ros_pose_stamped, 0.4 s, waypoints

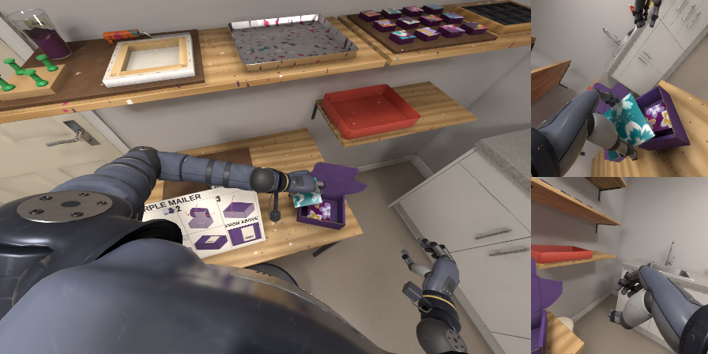R 369 -340 241, 68 18 -71, 67 -55 50, 37, tips 15 21 124, 21 73 126, 4 73 125, -12 74 122, -27 75 110. L 444 2 214, 34 -17 -93, -40 87 -30, 95, tips 16 8 124, 24 -102 125, 6 -101 125, -11 -43 56, -22 -42 51. Base. Head 22 58. Camera 114 26 796, 49 20 -85, 37 -93 0
right_pose: {position: {x: 0.3688, y: -0.3401, z: 0.2406}, orientation: {x: 0.800, y: 0.462, z: 0.369, w: 0.099}}
right_gripper: {position: 0.0374}
right_thumb: {thumb_x: 0.0148, thumb_y: 0.0205, thumb_z: 0.1240}
right_index: {index_x: 0.0211, index_y: 0.0729, index_z: 0.1256}
right_middle: {middle_x: 0.0037, middle_y: 0.0729, middle_z: 0.1253}
right_ring: {ring_x: -0.0124, ring_y: 0.0736, ring_z: 0.1221}
right_little: {little_x: -0.0271, little_y: 0.0752, little_z: 0.1096}
left_pose: {position: {x: 0.4435, y: 0.0024, z: 0.2141}, orientation: {x: -0.227, y: 0.955, z: -0.122, w: 0.148}}
left_gripper: {position: 0.0945}
left_thumb: {thumb_x: 0.0159, thumb_y: 0.0082, thumb_z: 0.1243}
left_index: {index_x: 0.0238, index_y: -0.1017, index_z: 0.1254}
left_middle: {middle_x: 0.0063, middle_y: -0.1009, middle_z: 0.1253}
left_ring: {ring_x: -0.0105, ring_y: -0.0429, ring_z: 0.0557}
left_little: {little_x: -0.0221, little_y: -0.0419, little_z: 0.0509}
base: {forward: 0.0000, left: 0.0000, turn_left: 0.000}
head: {pan: 0.384, tilt: 1.014}

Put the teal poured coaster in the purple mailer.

right_pose: {position: {x: 0.3690, y: -0.3402, z: 0.2404}, orientation: {x: 0.800, y: 0.462, z: 0.369, w: 0.099}}
right_gripper: {position: 0.0370}
right_thumb: {thumb_x: 0.0147, thumb_y: 0.0203, thumb_z: 0.1240}
right_little: {little_x: -0.0271, little_y: 0.0754, little_z: 0.1096}
left_pose: {position: {x: 0.4668, y: -0.0669, z: 0.1481}, orientation: {x: -0.157, y: 0.985, z: -0.030, w: 0.059}}
left_gripper: {position: 0.0795}
left_thumb: {thumb_x: 0.0152, thumb_y: -0.0072, thumb_z: 0.1268}
left_index: {index_x: 0.0236, index_y: -0.0947, index_z: 0.1270}
left_middle: {middle_x: 0.0061, middle_y: -0.0924, middle_z: 0.1254}
left_ring: {ring_x: -0.0107, ring_y: -0.0431, ring_z: 0.0553}
left_little: {little_x: -0.0216, little_y: -0.0419, little_z: 0.0510}
